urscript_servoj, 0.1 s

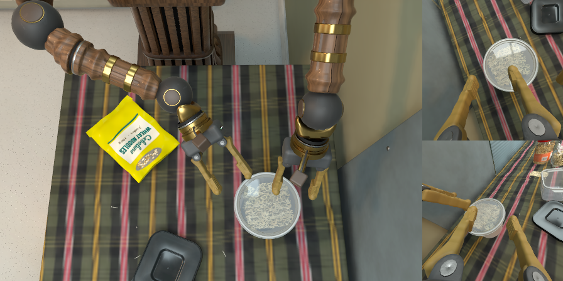R joints 89 1 80 71 32 35 99, 641 163 185, 72 54 -43, 35 -82 -45, 60. L joints 130 15 7 77 -14 -23 -8, 660 296 179, 50 -7 -86, -13 -99 0, 60. Torso joints 323. Camera 800 128 961, -30 -1 -95, 0 100 -1
servoj([1.5569, 0.0177, 1.3994, 1.2390, 0.5665, 0.6158, 1.7343]) # right
rq_move(103) # right
servoj([2.2684, 0.2615, 0.1218, 1.3434, -0.2421, -0.4065, -0.1319]) # left
rq_move(103) # left
set_torso([0.323])

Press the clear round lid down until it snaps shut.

servoj([1.6361, 0.1711, 1.4073, 1.5070, 0.5789, 0.7172, 1.7843]) # right
servoj([2.4155, 0.3058, 0.0814, 1.4840, -0.2585, -0.4136, -0.1455]) # left
set_torso([0.324])
